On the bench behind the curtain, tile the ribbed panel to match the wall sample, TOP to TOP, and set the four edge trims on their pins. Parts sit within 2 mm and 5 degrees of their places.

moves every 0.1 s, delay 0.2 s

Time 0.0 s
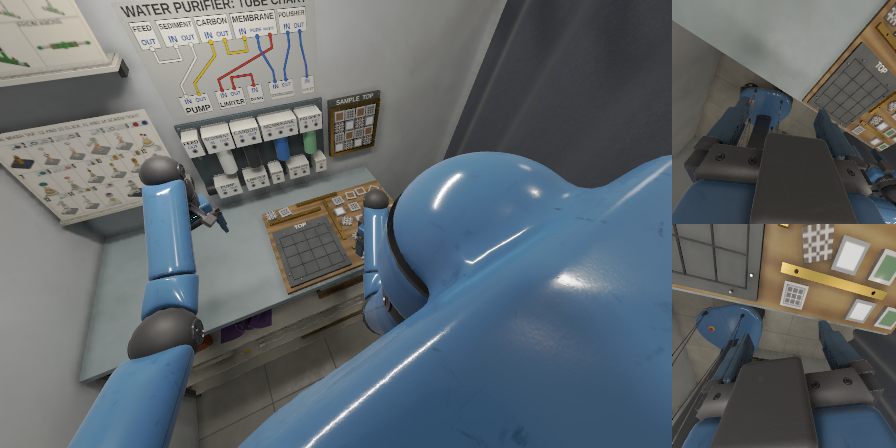C550 R532696387500600500567500574094e531655309 L413644355500600500567500574094e435610282

hold
B501499499
B505497495
L500500500 B510494489
B514491484
B518489480
B522486475
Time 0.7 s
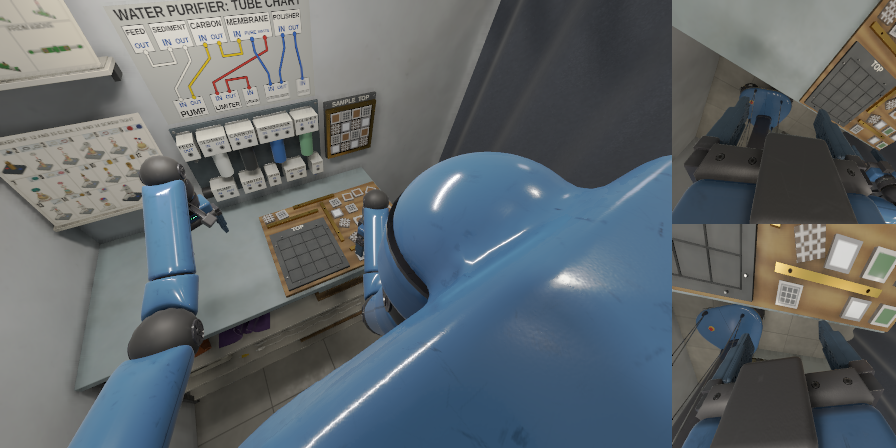C550 R532695387500600500567500574094e530655309 L413644355500600500567500574094e435610281

B526483471
B528482468
B530481466
B531479464
B533478463
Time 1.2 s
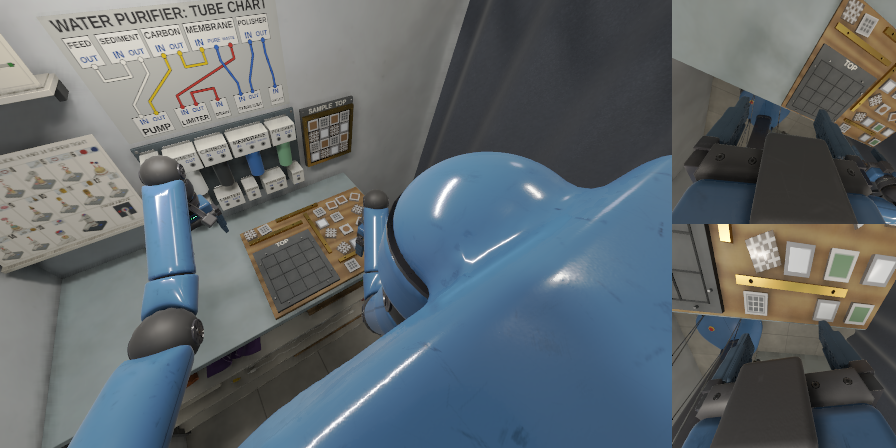C550 R532696387500600500567500574094e531655309 L413644355500600500567500574094e435610282

B533479463
B532479463
B531479464
B530481466
B527483469
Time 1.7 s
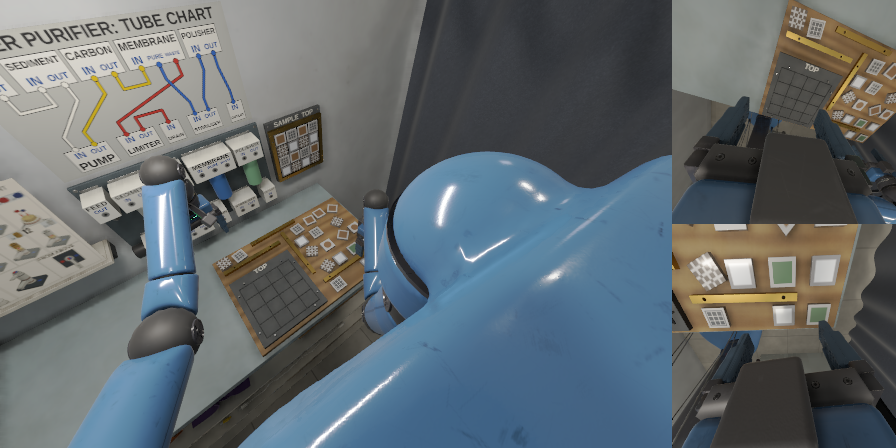C550 R532696387500600500567500574094e531655309 L414644355500600500567500574094e435610282

B524484472
B521487477
B517490481
R500498498 B512492485
B508495491
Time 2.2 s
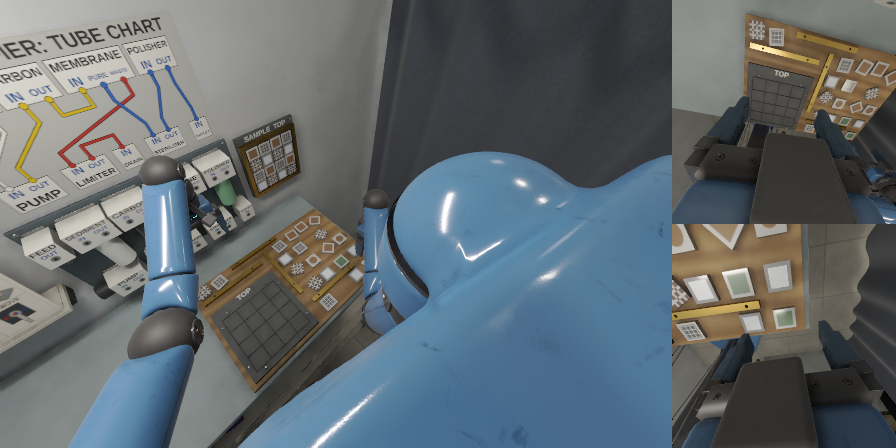C550 R532696386500600500567500574094e531655308 L413644355500600500567500574094e435610281

hold
hold
hold
hold
hold
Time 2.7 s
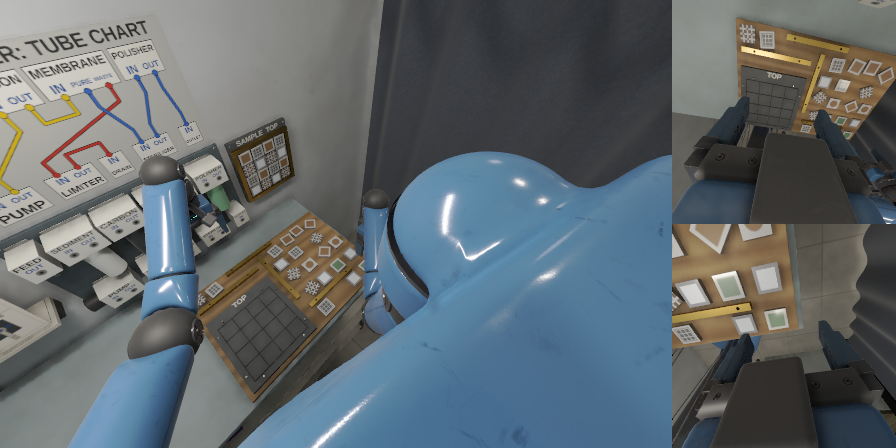C550 R532695387500600500567500574094e531655309 L413644355500600500567500574094e435610282

hold
R496500502500497500462 L497508495501500501500
R490499502500493500500 L493517487502500503500
R483499502500488500500 L488522478504500504500
R477498503500485500500 L484522471505500505500
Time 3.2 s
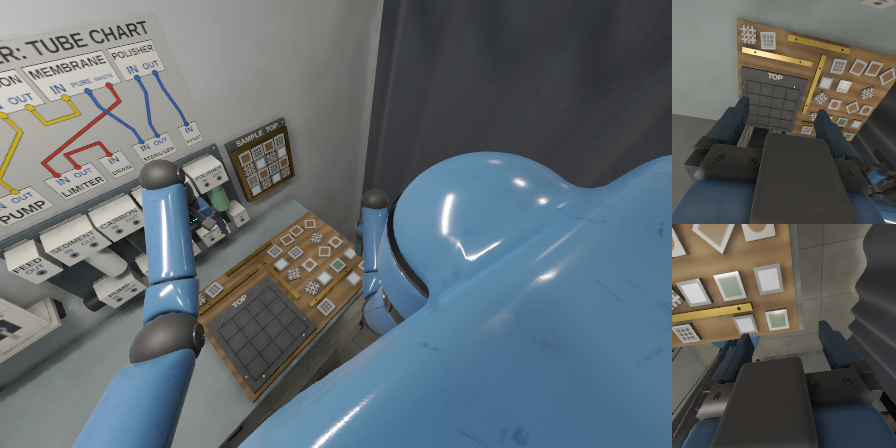C550 R529696387500600500563500577091e530655309 L412648352498600501567500574094e435615278

R470498505500484500500 L480522463505500505500
R466499506500484500500 L477521458505500506500
R465499507500485500500 L477516456505500506500
R465498508500485500500 L477510455505500506500
R466499507500484501500 L477504455505500506500
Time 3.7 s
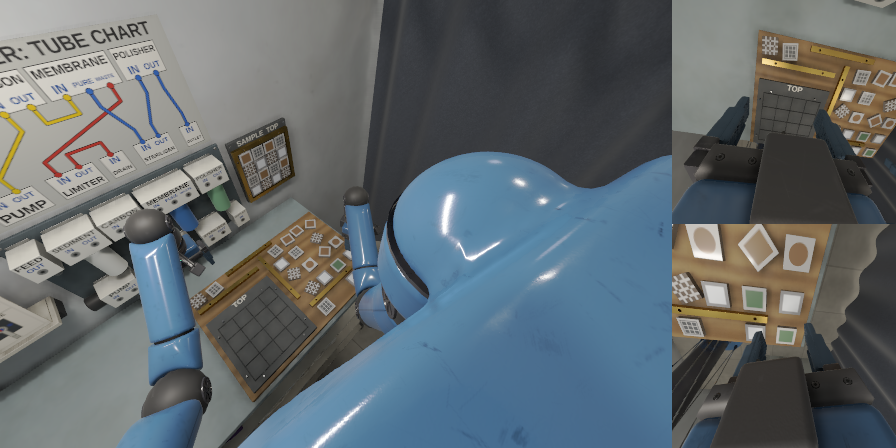C550 R513695390501600500538500593056e526653313 L401659332488599512568500574094e436637259

R466499506500484501500 L477500456504500505500
R469499505500485500500 L476496456504499505500
R473498506500486500500 L476493456505499506500
R480499504500489500500 L477490456505500506500
R486499503500492501500 L477487456504500506500
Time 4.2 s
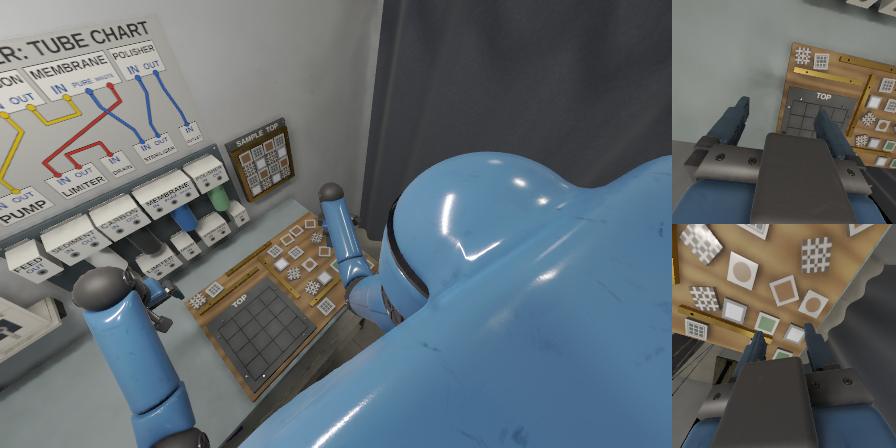C550 R496695394501600499509501600056e519651319 L388658307477595522567499574094e436649239

R492500501500495501500 L476485456504500506500
R496499501 L476484456505500506500
L477483456505500505500
L477482456505499505500
L476483456505499506500
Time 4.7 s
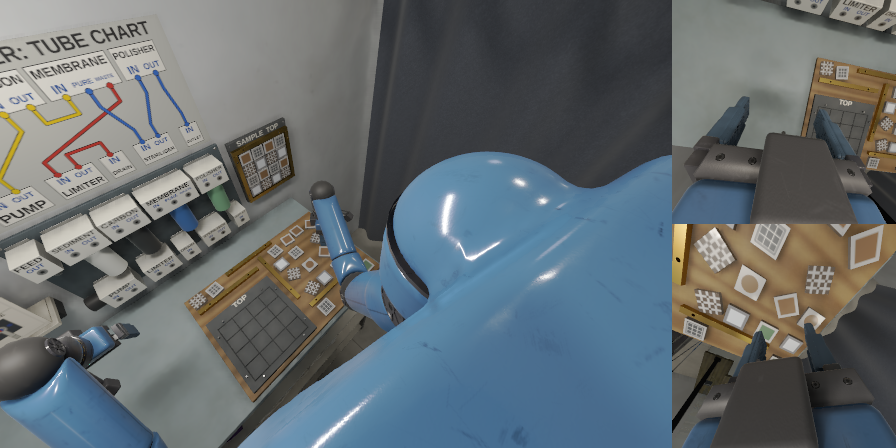C550 R491694395500600499501501600056e517650321 L376650282467589531568499574094e436653225

L477485456504500506500
L479490460504500506500
L482496467504499505500
L486499475503499504500
L491500482502500503500
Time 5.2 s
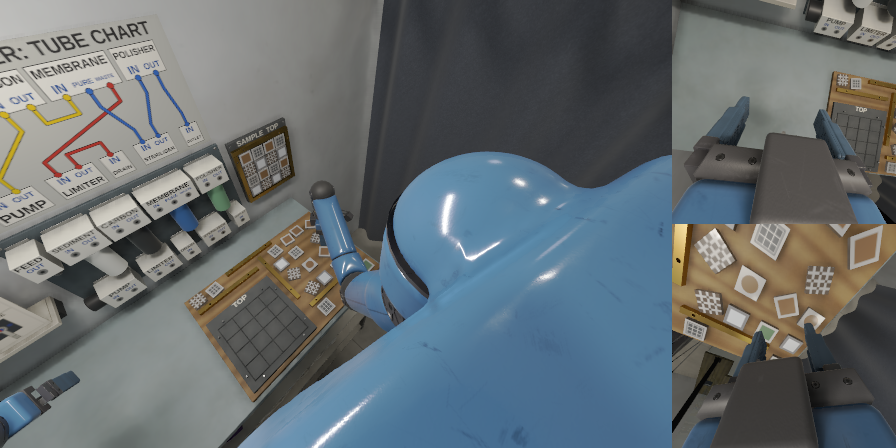C550 R491694395500600499501501600056e517650321 L363643258457582539567500574094e437655215

L495500490502500502500
L497500495
hold
hold
hold
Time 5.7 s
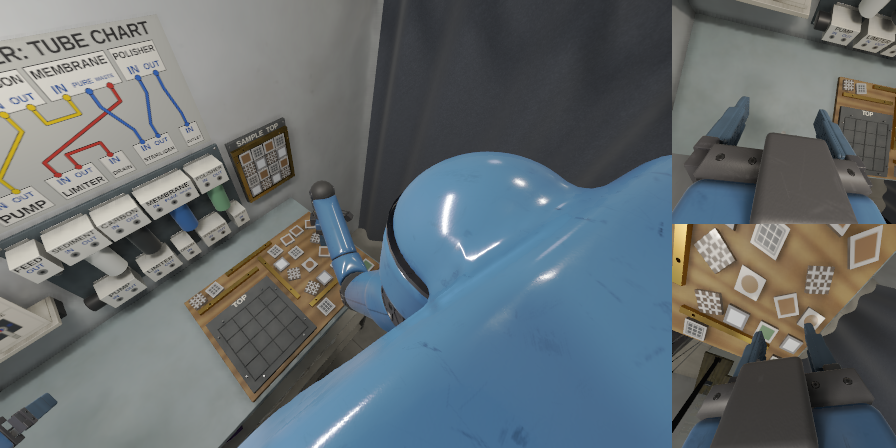C550 R491694395500600499501501600056e517650321 L361644254455580541567500574094e438656212

R500502500 L500501500
R500508500e500508499 L500507500e499508500
R500516500e500517499 L500516500e499517500
R500522500e500522499 L500523500e501522500
R500525500e500522499 L500526500e504522499
R500524500e500521499 L500524500e503521499
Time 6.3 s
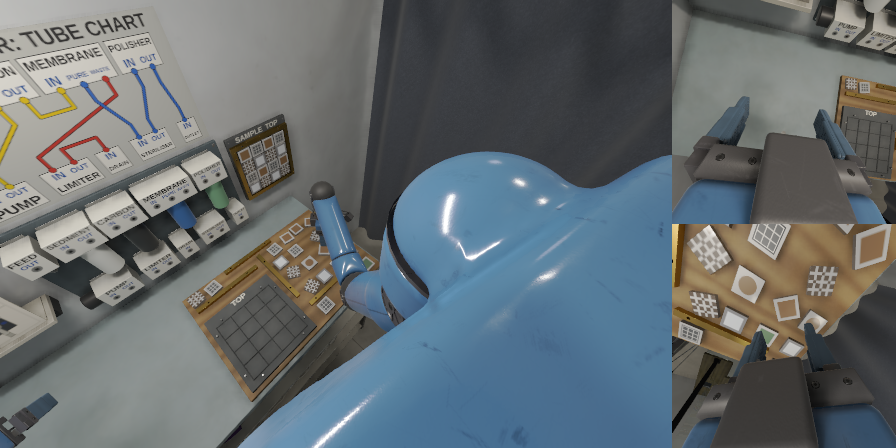C550 R491695395500600499501501600056e517650321 L361644254455580541567500574094e438656212

R500521500e500520499 L500520500e501520500
R500518500e500520500 L500518500e499519500
R500517500e500520500 L500517499e498519501
R500512500e500520500 L500513500e494518502
R500505500 L500505500
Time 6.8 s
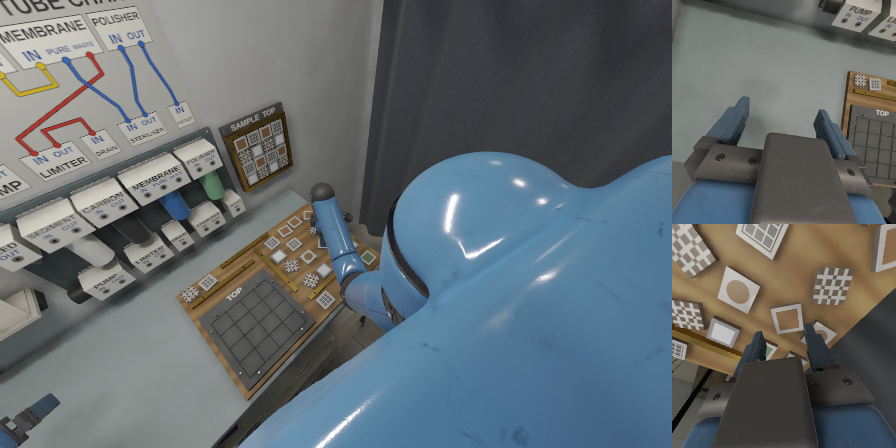C550 R491696395500600499501501600056e517649321 L361645254455580541567500574094e439655212

hold
hold
hold
hold
R499504501
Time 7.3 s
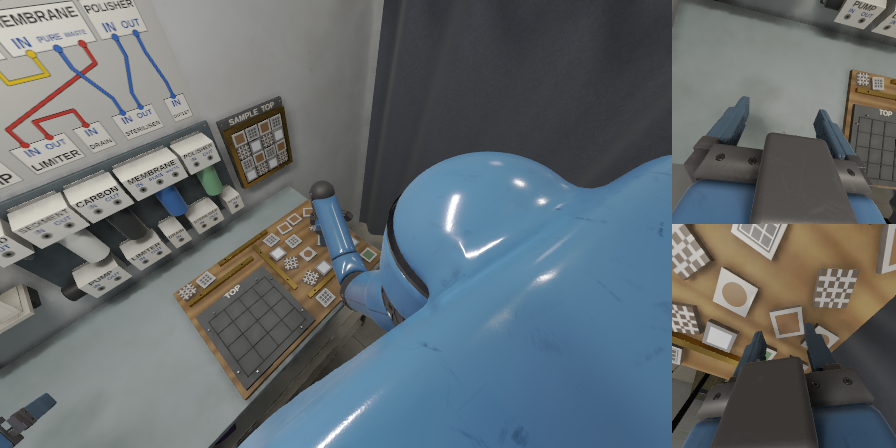C550 R491694395500600499501501600056e517650321 L361643254455580541567500574094e438656212

R498508503
R498509504501500500500
R499509504
R499509502
R500508501
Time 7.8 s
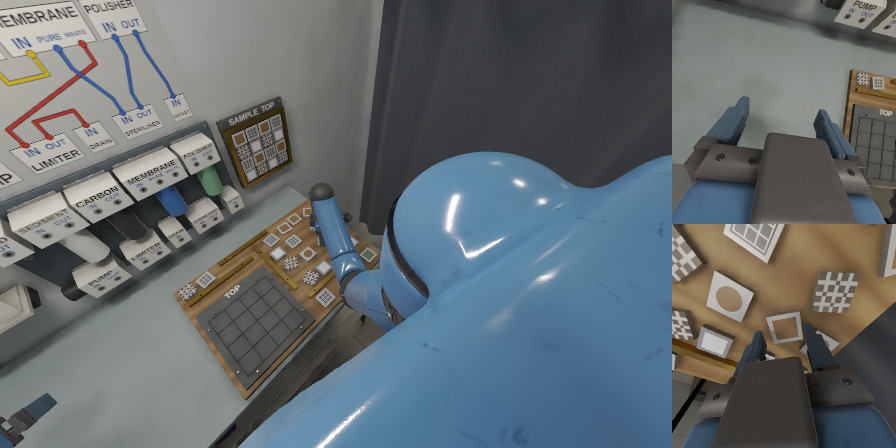C550 R490698396500600500501500600056e517649321 L361644254455580541567500574094e438656212

R500507500
R500506500
R500504499
hold
hold
